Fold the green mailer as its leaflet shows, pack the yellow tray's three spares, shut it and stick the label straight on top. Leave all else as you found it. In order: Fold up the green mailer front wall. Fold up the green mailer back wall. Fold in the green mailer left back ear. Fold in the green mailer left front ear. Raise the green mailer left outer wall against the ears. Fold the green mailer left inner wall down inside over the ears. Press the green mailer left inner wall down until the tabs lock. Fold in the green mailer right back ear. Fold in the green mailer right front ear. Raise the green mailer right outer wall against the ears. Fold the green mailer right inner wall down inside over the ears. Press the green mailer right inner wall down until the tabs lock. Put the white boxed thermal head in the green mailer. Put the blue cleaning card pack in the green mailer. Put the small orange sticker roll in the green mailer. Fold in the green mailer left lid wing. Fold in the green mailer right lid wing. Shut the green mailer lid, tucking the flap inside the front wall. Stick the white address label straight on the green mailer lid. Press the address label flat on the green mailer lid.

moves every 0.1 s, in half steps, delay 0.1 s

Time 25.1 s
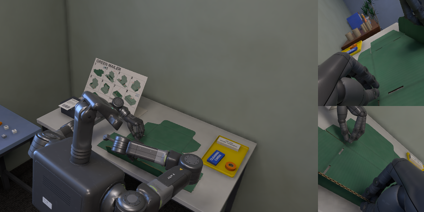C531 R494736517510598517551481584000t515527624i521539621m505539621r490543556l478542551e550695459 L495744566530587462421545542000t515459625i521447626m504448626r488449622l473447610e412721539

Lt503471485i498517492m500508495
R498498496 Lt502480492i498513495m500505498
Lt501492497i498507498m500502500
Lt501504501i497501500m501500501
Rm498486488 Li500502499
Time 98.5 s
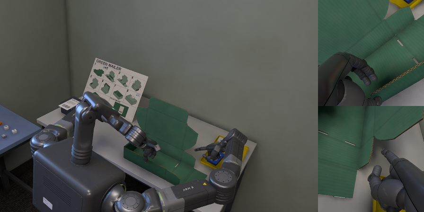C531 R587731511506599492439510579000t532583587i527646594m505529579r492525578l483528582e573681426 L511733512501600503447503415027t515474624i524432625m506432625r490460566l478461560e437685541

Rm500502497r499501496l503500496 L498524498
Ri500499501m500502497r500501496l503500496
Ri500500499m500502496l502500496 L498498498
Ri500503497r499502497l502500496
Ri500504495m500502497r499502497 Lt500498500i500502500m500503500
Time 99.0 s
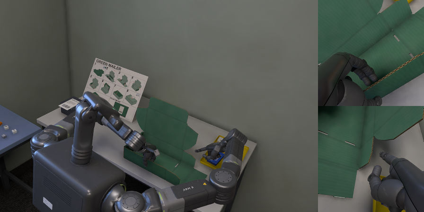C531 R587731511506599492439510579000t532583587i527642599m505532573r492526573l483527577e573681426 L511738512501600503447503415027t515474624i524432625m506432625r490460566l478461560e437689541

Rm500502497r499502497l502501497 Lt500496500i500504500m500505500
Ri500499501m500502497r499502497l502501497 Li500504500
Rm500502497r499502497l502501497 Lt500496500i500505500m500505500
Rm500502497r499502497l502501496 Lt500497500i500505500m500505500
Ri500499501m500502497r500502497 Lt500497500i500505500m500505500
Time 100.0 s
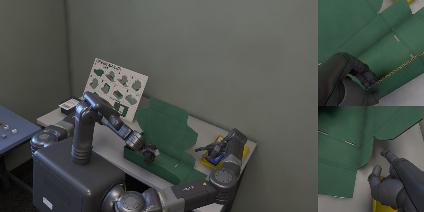C531 R587731511506599492439510579000t532583587i527643597m505539565r491532563l482529568e573681426 L511738512501600503447503415006t515466624i524444625m506445625r490460566l478461560e437689541

Rr499503498l501501497 Lt500498499i500501499m500501499
Rr499503498l501501497 Lt501489496i499505498m500505497r500499498l500500498
Rr500503498l501501497 Lt502478490i497509495m499510493r500500497l501500497
Rl501502497 Lt503473487i497513494m499513492r500500497
Rl500502497 Li497512494r500500497l501499497
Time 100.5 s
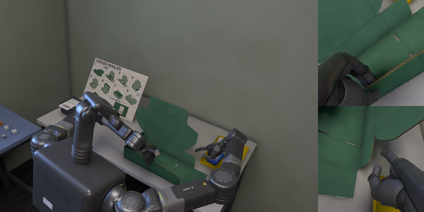C531 R587731511506599492439510579000t532583587i527643597m505540564r490538559l482530563e573681426 L511738512501600503447503415000t515461623i523448625m506448624r490460564l479461558e437689541

Lt504474488i497513494m500513493r500500497
Rl500502497 Lt504474488r500500497l500500498
Lr500500497l500500498
Rl500502498 Ll500500498
Rl500502498 L496498498r500499497l500499498
Rl500502498
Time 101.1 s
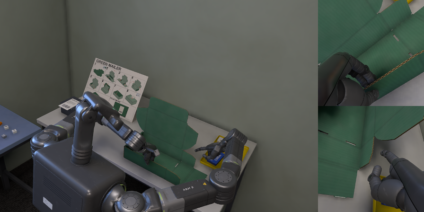C531 R587731511506599492439510579000t532583587i527643597m505540564r491538559l481533559e573681426 L511738512501600503447503415000t515461623i523449624m505449624r490460559l479460554e437689541

Rl500502498 L496496500
Rl499502498 Lr499499498l500499498
Rl499502498
Rl499502498
R504520504 L498500498t503474488r500498499
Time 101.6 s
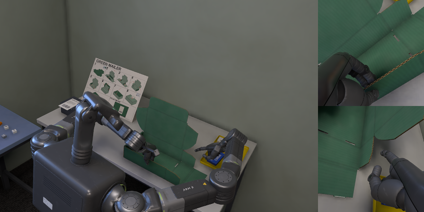C531 R587731511506599492439510579000t532583587i527643597m505540564r491538559l479537556e573681426 L511738512501600503447503415000t515461623i523449624m505449624r490458556l478458551e436689541

R519560509 L496504498
R523586512 L496508498
R519582511 L498506500
R492554507500500500500e493522515 L498506500
R462524503
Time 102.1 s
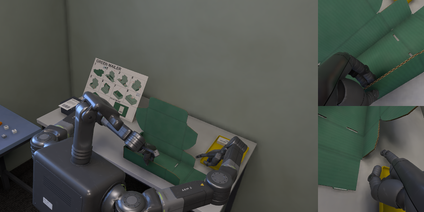C531 R591745513506599492439510579000t532583587i527643597m505540564r491538559l479538555e571688432 L511738512502600503447503415000t515461623i523449624m505449624r490457555l478458551e436689541

R450504500 L496506498
R468498498
hold
hold
hold
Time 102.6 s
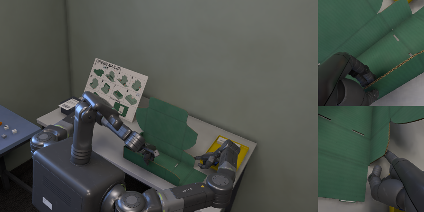C531 R585748513506599492440510579000t532583587i527643597m505540564r491538559l479538555e572689429 L511738512502600503447503415000t515461623i523449624m505449624r490457555l478458551e436689541

hold
R485492467
R469490436
R446490426
R426494446e517484431
R410496477e508482467
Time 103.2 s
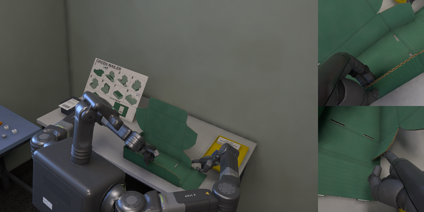C531 R580747504506599492440510579000t532583587i526643597m505540564r491538559l479538555e576687416 L511738512502600503447503415000t515461623i523449624m505449624r490457555l478458551e436689541

R406496505i503500499 Le500498500
R417496537i504500499
R430496558i505501498
R454500574i503503497
R475498572i501502499
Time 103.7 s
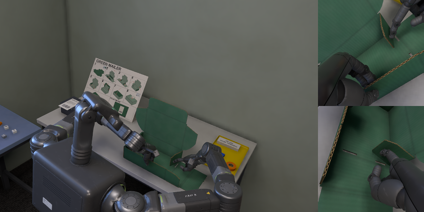C531 R560747507506599492440510579000t532583587i529642597m505540564r491538559l479538555e576684417 L511738512502600503447503415000t515461623i523449624m505449624r490457555l478458551e436688541

R493498515i497501500
R504496450i493500501
R530496415i491500499e522490420
R546496426i492504495e517496431
R537496457i500504495
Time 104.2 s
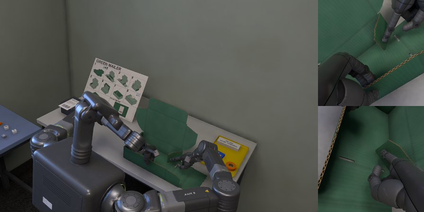C531 R559747506506599492440510579000t532583587i524644597m505540564r491538559l479538555e576684417 L511738512502600503447503415000t515461623i523449624m505449624r490457555l478458551e436688541

Ri505504496
hold
R498498500i504499502
Ri502497504
hold
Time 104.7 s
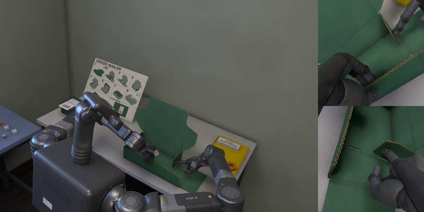C531 R564747501506600492439510579000t532583587i526646593m505540564r491538559l479538555e577684411 L511738512502600503447503415000t515461623i523449624m505449624r490457555l478458551e436689541

Ri500498502
R500498500
hold
hold
hold
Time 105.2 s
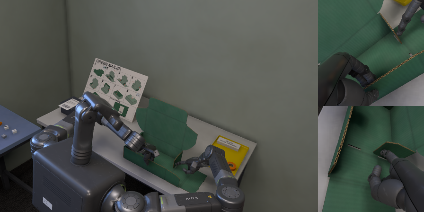C531 R564747501506599492440510579000t532583587i527643597m505540564r491538559l479538555e577684411 L511738512502600503447503415000t515461623i523449624m505449624r490457555l478458551e436689541

R532498471
R560498441
R558498413500502500500
R523496406500502500500e501496410
R494496396500504500500
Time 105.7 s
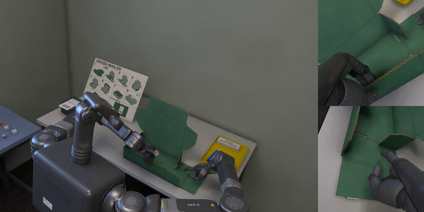C531 R573747489506600492440510579000t532583587i527643597m505540564r491538559l479538555e578686402 L511738512502600503447503415000t515461623i523449624m505449624r490457555l478458551e436689541

R478496393500506500500
R460502397
R445502416
R429502459498500500500
R424502504
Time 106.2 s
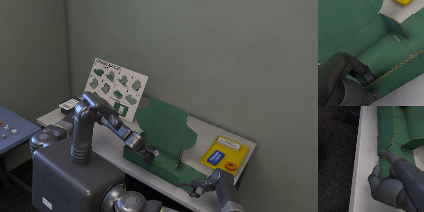C531 R565747465506600492442510581000t532583587i527643597m505540564r491538559l479538555e575686376 L511738512502600503447503415000t515461623i523449624m505449624r490457555l478458551e436688541

R445500518
R475500510
hold
Lt502475488
hold
R509496517500498500500e505492518
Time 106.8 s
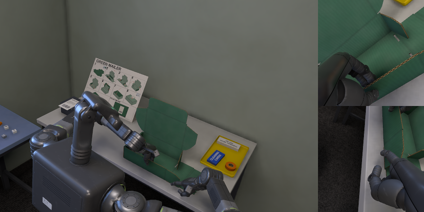C531 R556748467506599492442510581000t532583587i527643597m505540564r491538559l479538555e575686377 L511738512502600503447503415000t515461623i523449624m505449624r490457555l478458551e436688541

R529492544500494500500e512488547
R540490571500488500500
R531490586500484500500
R511492591500480498500i499501499
R493490593498476496500i498502498
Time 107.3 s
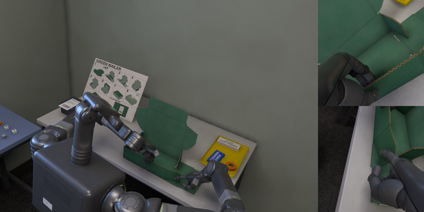C531 R563747479506599492437510577000t532583587i528642598m505540564r491538559l479538555e578685390 L511738512502600503447503415000t515461623i523449624m505449624r490457555l478458551e436689541

R473488588495470492500i496503497
R454486578493466490500i495504496e486486609
R432486555493468488500i496503496
R416488525493474488500i499503495
R438492509495484492500i504503496
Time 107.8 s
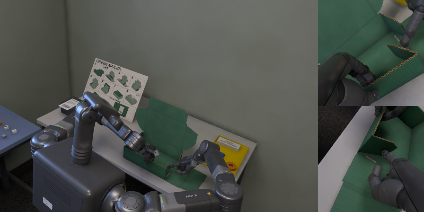C531 R556744499514599490420517558000t532583587i523645595m505540564r491538559l479538555e576682416 L511738512502600503447503415000t515461623i523449624m505449624r490457555l478458551e436689541

R499498508500500498500i509503496
R550504500505514508500i510503496
R574512476511522515500i510502495e514522445
R579512454513522517500i506503495e516522423
R576504442511518513500i499502497e514516417
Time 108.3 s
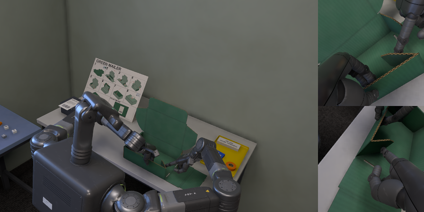C531 R556745499512599491420515559000t532583587i532647592m505540564r491538559l479538555e576684416 L511738512502600503447503415000t515461623i523449624m505449624r490457555l478458551e437688541

R565492437507512510500i494501500e508512425
R561480431504508506500i493499503e504504425
R546480442e499498440
R522488468502502500500i498498503
R504496494500500500500i499500500
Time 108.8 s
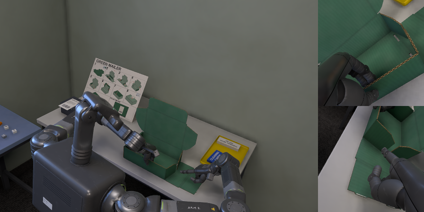C531 R573743484504600497426505567000t532583587i528647593m505540564r491538559l479538555e578686397 L511738512502600503447503415000t515461623i523449624m505449624r490457555l478458551e436688541

R498498502
hold
hold
hold
R496496500
hold
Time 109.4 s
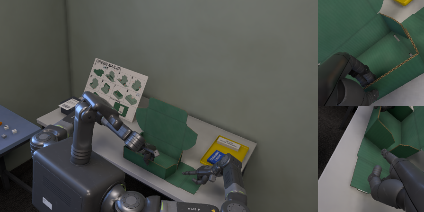C531 R574743483503600497426505568000t532583587i527646594m505540564r491538559l479538555e578686396 L511738512502600503447503415000t515461623i523449624m505449624r490457555l478458551e436688541

hold
hold
R524490474502504502500 L496502498
R550484446504506506500 L496498496
R571484428507508508500 L498486500496500502500
R573490430506506506500 L502472506492500505500
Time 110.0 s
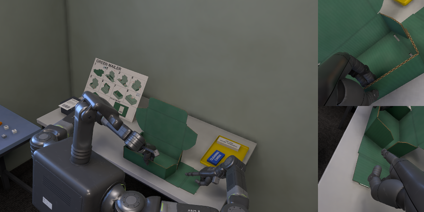C531 R578742479502600498428503569000t532583587i527646594m505540564r491538559l479538555e578686391 L511738512502600503447503415000t515461623i523449624m505449624r490457555l478458551e436688541

R567504439506508506500 L510454519487500509500
R552524450506508506500e496508472 L514444527483500511500
R522544472507506508500 L519436537479500512500
R492552499504504504500 L521438538479500512500
R458538527502502502500 L514454529485500507500
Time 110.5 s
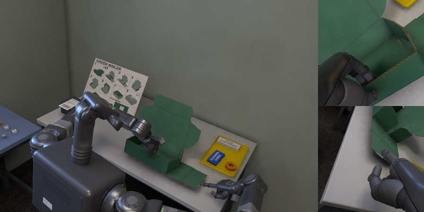C531 R593745465496600504432494573000t532583587i527646594m505540564r491538559l479538555e576689382 L514728516494599491447489416000t515461623i523449625m505449625r490457555l478458551e436684541

R439514545 L505480512
R450498534 L498496500500500500500
R475496514
L498498498
hold
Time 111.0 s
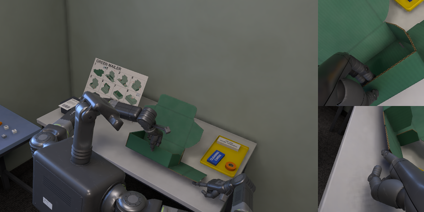C531 R583750472495600505433493574000t532583587i527646595m505540564r491538559l479538555e577691383 L516722520490598484448481417000t515460623i523448625m505448625r490457555l478458551e436681541

hold
R496494506509500509500 L487522483510500495500
R493490513517500517500 L475546468517500489500e496516502
R492480523515498515500 L471564460521500486500e496524502
R492464531508494505500i500503495 L475564466519500486500
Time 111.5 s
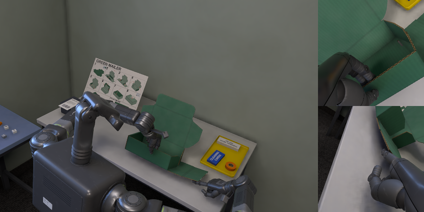C531 R583750473490599510434485573000t532583587i527646595m505540564r491538559l479538555e577692383 L514727517493599490447488416000t515460623i523448625m505448625r490457555l478458551e436683541

R491444543502488502500e508482546 L482556473515500491500
R492436549500484500500 L487544483512500493500
R486430553498484498500i500504495 L491528493
R480434554498486496500i500504495 L496516498
R470444550498490496500i500503495 L498510500496500502500
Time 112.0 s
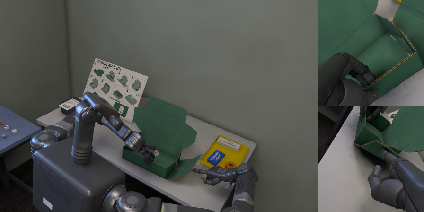C531 R581738483486598512427481566000t532583587i527645595m505540564r491538559l479538555e578689394 L511738512502600503447503415000t515461623i523448625m505449624r490457555l478458551e436689541

R464458551498492496500i500503495 L498512502494500504500
R454470552496494496500e498480548 L498512502
R444480552498496496500e498482546 L498512502496500504500
R438492549498496496500e495488537
R439500543498496496500e495494535
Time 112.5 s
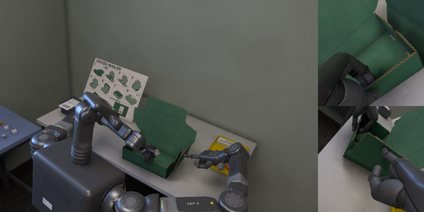C531 R572728496488599509422486561000t532583587i527647593m505540564r491538559l479538555e578684406 L511739512501600501447501415000t515461623i523449624m505450624r490457555l478458551e436689541

R460502527i501503495
R483500511i501503495
Ri501503495
hold
Ri500503495
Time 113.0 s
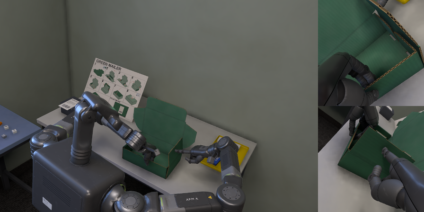C531 R564729502490599507421487560000t532583587i528648591m505540564r491538559l479538555e577683411 L511739512500600500447501415000t515461623i523449624m505450624r490457555l478458551e436689541

R498498498t494465530i494453533m500505536r499502535l501498526
R502496498t489434537i492410531m499538561r496540562l497520550
R504496498t486438531i494412522m498541554r496537556l492542551
R502494498t490459511r498536527l493546529
R498490502t492483501i500488497m500514504r500515504l498526506
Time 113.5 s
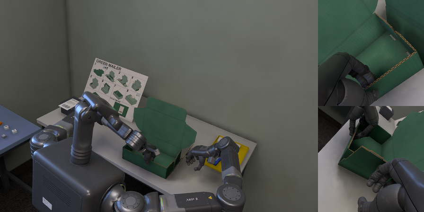C531 R564728501490599507421487560028t521525624i520563622m504572623r487569619l474563608e577683411 L511739512500600500447501415000t515461623i523449624m505450624r490457555l478458551e436689541

R495486508500496500500t496493500i500516504m500508502r500510502l500512499
R489484517500494500500i500522505
R482482525502490500500t499498500i501519503m500505501l500504500
R476478532502488502500
R473478536502488504500m500501500
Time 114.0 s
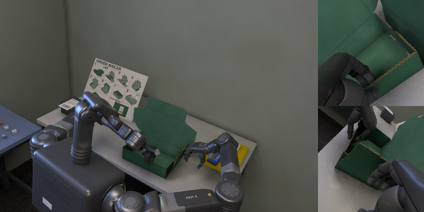C531 R562725505489599508418487556052t515514624i521578625m504583626r487581622l473583609e576683415 L511739512500600500447501415000t515461623i523449624m505450624r490457555l478458551e436689541

R469482535502492506500
R464484533505494510500m500499500
R462488527509498517500e495510516 Lt501475488i497513493m500511494
R458492525516500525500m500498499
R452500524518500531500
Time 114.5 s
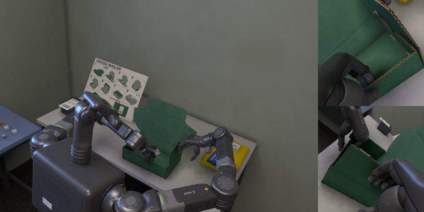C531 R554722513479597512417476550052t515514624i521580625m504582626r487581622l473583609e574684423 L511739512500600500447501415000t515461623i524449624m505450624r490457555l478458551e436689541

R448512526518500529500
R450526526516502527500e494574504
R458544525516504525500e490590503
R469552520512506519500i500504501
R481542515i499505501
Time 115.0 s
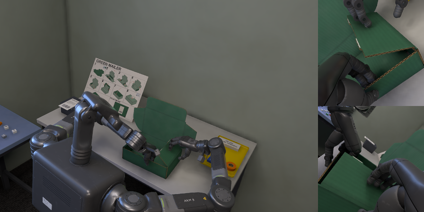C531 R542727520457587526426450546050t515513624i521577625m504581625r487581622l473583609e573698423 L511739512500600500447501415000t515461623i524449624m505450624r490457555l478458551e436689541

R485524511495504492500
R487514507486502477500i499503500
R488506507479500467500i500500499m500500501
R488512505477500464500i500499500
R488520505477500464500e494450533
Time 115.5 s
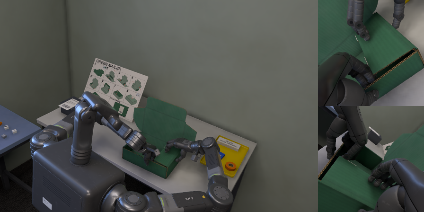C531 R540732522469593519422464551053t515513624i520582625m504580625r487581622l473583609e572699426 L511739512500600500447501415000t515461623i524449624m505450624r490457555l478458551e436689541

R490530505477500464500
R494528504482500471500
R496516502489500485500
hold
hold
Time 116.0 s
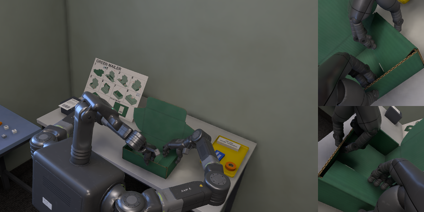C531 R539738522491599506417489554053t515513624i520581626m504581625r487581622l473583609e571690433 L511739512500600500447501415000t515461623i524449624m505450624r490457555l478458551e436689541

hold
R500506498500500496500t500505500i501495500r500495500l500495500 L498510500498496502500t500486495i497507497m500505497
R502512498498500494500 L498508500498492502500t500501500i500501500m500501500
R502516498496500494500t500505500i500495500r500495500l500495500 L498506500498490502500i500499500m500499500
R502516498496500494500t500505500m500498500r500497500l500497500 L498504500498492502500t500501500i501498500m500499500
R502514496496500494500t500506499i500497499 L500500498500494500500t500501500i500497500m500498500
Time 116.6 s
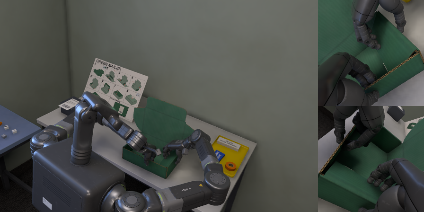C531 R540740522493600504416492554048t515516624i521577626m504581626r487577622l472578609e570690433 L511739512500600500451500413000t515464623i524448624m505449624r490457555l478458551e437689541

R502512496t500507499i500497499m500496499l500497500 L500496498t500502500i501497500m500497500
R500512496498498496500i500496499m500496499r500498499l500497500 L498494500t500509500i500490500m500487500r500502504l500501503
R500514496498496496500 Lt500513501i500486501m500484501
R500512496498494496500t501504500i500497500m500498500r500498500l500498500 L498494500t500510501i500487501m501487501r500502507l501502506
R500510496t501506499i500497500m500498500l500498500 Li499492501m501493501r500500504l500501504
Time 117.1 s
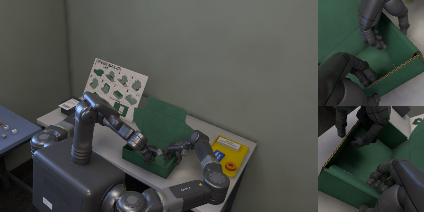C531 R540743521497600502416496554039t515521624i521574625m504577625r487574621l472574609e570690434 L511739512500600500453500412013t515469623i525441624m505441624r490458557l478459552e438689541

R500508496t501507499i500496500m500498500 Lr500500503l500500503
R498504496500498500500t501508499i500495500m500497500r500499500l500498500 Lr500500502l500500502
Rt501509499i500495500m500497500r500498500 Lr500500502
Rt501510499i500494500m500497500l500498500 Lr500500502
Rt501510498i500493499m500497500r500498500l500497500 Lr500500502l501500501
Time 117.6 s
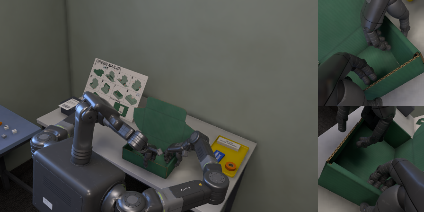C531 R541744521498600501414498552031t515525623i521570625m504573625r487572622l472571609e570691434 L511739512500600500453500412031t515477624i524431625m506430625r490459564l478460558e438689540

Rt500507499i500494499m500497500l500497500
Rt500503500i500496499l500497500 Lr500501501
Rt499500500i500497499m500499500r500499500 Ll500501501
Rt500501500i500496499 L498496500t500502500i500498500m500498500
R500500498t500511497i500492498m500497499r500498500 L498482500t500507500i500492500m500492500
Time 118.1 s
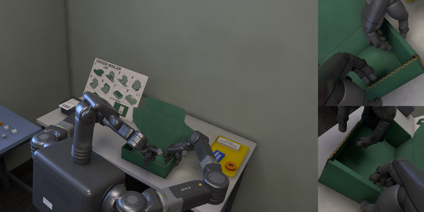C531 R541744521498600501414498551025t515529624i521568625m504570625r487570622l472568609e570691434 L511739512500600500453500412031t515477624i524431625m506430625r490459566l479460559e438689540

R502498498t501517495i500490498m500496499r500497499 L498464500t500508500i500491500m500492500e498476500
R504498496t501518495i500490498m500496499 L498456498
R504498496t501518495i499487497m500494499r501497499l500498500 L498458498
R504498496t501519494i499486496m500493498 L506466496502506498500
R506498496t502520493i499485495m500492498l500497500 L514470495506514496500
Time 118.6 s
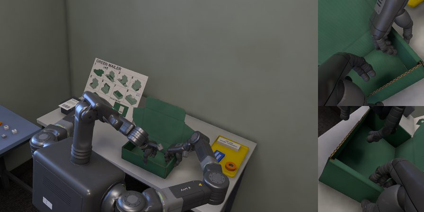C531 R542745520498600501414498551021t515531623i521567625m504568625r487568621l472567609e570691434 L511731512500600500453500412047t514484624i524422625m506422625r490460566l478461560e438685540

R506498496500498500500t502522493i500484496r500498500 L525476490512522493500
R504498496t502523492i500484495 L533482487513530491500
R502496496t502524491i500483495m500492498r500498500l501499500 L537488485513532491500
R502498496t502525490i499482494m500491497r500497499l501498500 L537492483511532491500
R502498498500498498500t502526490 L532496477507528491500
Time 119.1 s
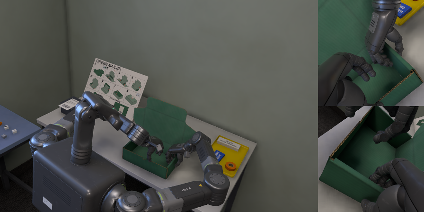C531 R543744520498600501414497550020t515532624i522566625m504567625r488567621l472564609e570691433 L518726510506600508437510423048t515485624i524421625m506422625r490460566l478461560e440682540

R500498498 L528500472506526494500e510498495
L520502472504518496500
L516500475502512496500
L513502481500506498500
L511502487
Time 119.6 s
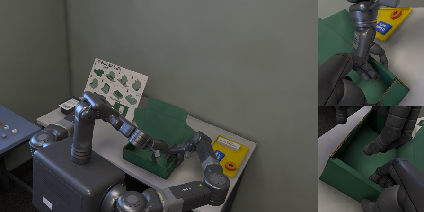C531 R543744519498600501413498550018t515532624i521565625m503566625r488566621l473563609e570691433 L525726504512599511424516437048t515485624i524421625m506422625r490460566l478461560e443682538

Rm501492497l500498500 L510502493
Rt502526489i499482494m501491497 L506502496
L502502498
Rr500499500l500498499
hold
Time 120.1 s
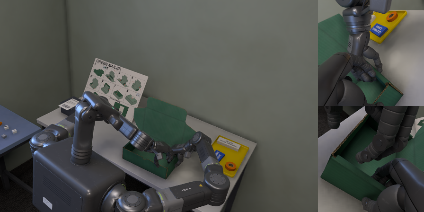C531 R543745519498600501413498550013t516535623i521562625m504563624r488565620l473562609e570691433 L528727503513599510424516437048t515485624i524421625m506422625r490460566l478461560e445682537

hold
hold
Rt501520492i500485495m500494498r500499500l500498500
Rt500515494i500489496m500495498l500499500
R496498500t500504499i500497499m500499500
